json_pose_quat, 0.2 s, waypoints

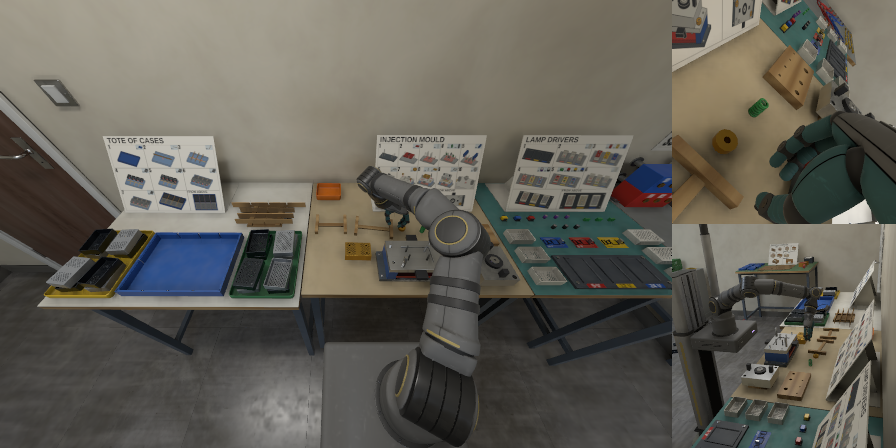R 556 -49 83, -1 0 -100, -13 -99 0, 22, tips 13 23 104, 20 59 105, 5 57 104. Base. Head 0 48. Camera 19 159 675, 67 0 -74, 0 -100 0
{"arm": {"position": [0.556, -0.049, 0.083], "rotation": [0.002, 0.998, -0.065, -0.003], "gripper": 0.022, "thumb": [0.013, 0.023, 0.104], "index": [0.020, 0.059, 0.105], "middle": [0.005, 0.057, 0.104]}, "base": [0.000, 0.000, 0.000], "head": [0.000, 0.837]}

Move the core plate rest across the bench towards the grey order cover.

{"arm": {"position": [0.558, -0.048, 0.053], "rotation": [0.001, 0.998, -0.065, -0.002], "gripper": 0.025, "thumb": [0.013, 0.020, 0.105], "index": [0.020, 0.059, 0.106], "middle": [0.005, 0.059, 0.105]}, "head": [0.002, 0.839]}
